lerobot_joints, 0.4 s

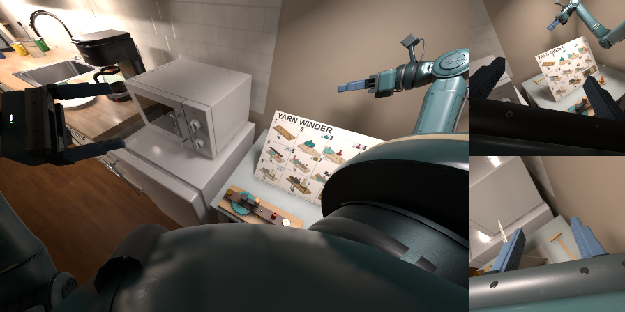R joints 1 51 60 91 81 -92 149, 386 -611 1181, 84 21 -50, 17 -98 -12, 64. L joints 35 10 -1 113 97 -89 126, 413 51 1260, -2 -100 -7, -92 4 -38, 110. Torso joints 494. Base. Head -28 49. Camera 99 -36 1420, 59 -31 -75, -46 -89 0
{"right_j1.pos": 0.7, "right_j2.pos": 51.2, "right_j3.pos": 59.8, "right_j4.pos": 91.0, "right_j5.pos": 81.2, "right_j6.pos": -92.3, "right_j7.pos": 149.0, "right_grip.pos": 58, "left_j1.pos": 35.1, "left_j2.pos": 9.8, "left_j3.pos": -1.2, "left_j4.pos": 113.4, "left_j5.pos": 97.4, "left_j6.pos": -89.0, "left_j7.pos": 125.8, "left_grip.pos": 100, "t1.pos": 494.5, "forward.pos": 0.0, "left.pos": 0.0, "turn_left.pos": 0.0, "pan.pos": -27.5, "tilt.pos": 48.6}

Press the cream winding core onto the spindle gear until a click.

{"right_j1.pos": -11.0, "right_j2.pos": 51.0, "right_j3.pos": 62.9, "right_j4.pos": 72.9, "right_j5.pos": 61.3, "right_j6.pos": -90.6, "right_j7.pos": 138.5, "right_grip.pos": 58, "left_j1.pos": 35.1, "left_j2.pos": 9.8, "left_j3.pos": -1.2, "left_j4.pos": 113.4, "left_j5.pos": 97.4, "left_j6.pos": -89.0, "left_j7.pos": 125.8, "left_grip.pos": 100, "t1.pos": 494.2, "forward.pos": -0.1, "left.pos": 0.2, "turn_left.pos": 0.0, "pan.pos": -27.5, "tilt.pos": 48.6}
